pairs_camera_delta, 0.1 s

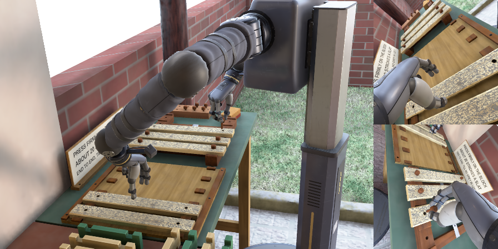R 134 -25 1548, 5 92 39, -83 26 -50, 9, tips 15 34 124, 23 58 125, 5 59 125, -10 42 56, -22 42 51. L -138 181 1191, 5 92 40, -28 40 -87, 61, tips 15 -8 124, 24 -85 125, 7 -85 125, -10 -40 66, -22 -39 59. Base. Camera 691, -5 -92 -39

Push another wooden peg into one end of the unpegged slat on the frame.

R: position x=+0 y=+0 z=+0 rotation rx=-0.1 ry=+0.0 rz=+0.0 grip=-9 thumb thumb_x=+2 thumb_y=+21 thumb_z=-8 index index_x=-1 index_y=-10 index_z=-4 middle middle_x=+0 middle_y=-11 middle_z=-5 ring ring_x=+0 ring_y=-1 ring_z=+0 little little_x=+1 little_y=-1 little_z=+1 | L: position x=+0 y=+17 z=+5 rotation rx=-0.5 ry=+0.4 rz=+0.3 grip=+1 thumb thumb_x=+0 thumb_y=+0 thumb_z=+0 index index_x=+0 index_y=+0 index_z=+0 ring ring_x=+0 ring_y=+0 ring_z=+0 little little_x=+1 little_y=+0 little_z=+0
